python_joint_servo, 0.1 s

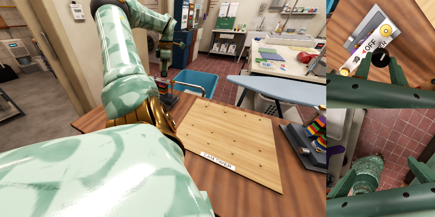R joints 115 60 -95 114 -118 116 -165, 444 -281 175, 0 0 -100, 0 -100 0, 110. L joints 37 130 -60 77 -80 92 -80, 178 728 217, -5 3 -100, -12 -99 -3, 36. Torso joints 287. Base. Head 83 38. Camera 97 86 475, 9 78 -62, 99 -12 0
right.servo_j([2.011, 1.048, -1.655, 1.994, -2.061, 2.032, -2.873])
right.gripper.move(0.110)
left.servo_j([0.641, 2.262, -1.049, 1.346, -1.401, 1.609, -1.399])
left.gripper.move(0.036)
torso.move(0.287)
base.move(0.000, 0.000, 0.000)
head.move(1.452, 0.670)

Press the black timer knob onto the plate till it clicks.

right.servo_j([2.011, 1.046, -1.655, 1.993, -2.061, 2.033, -2.873])
left.servo_j([0.656, 2.165, -1.131, 1.036, -1.377, 1.704, -1.920])
left.gripper.move(0.026)
head.move(1.451, 0.670)
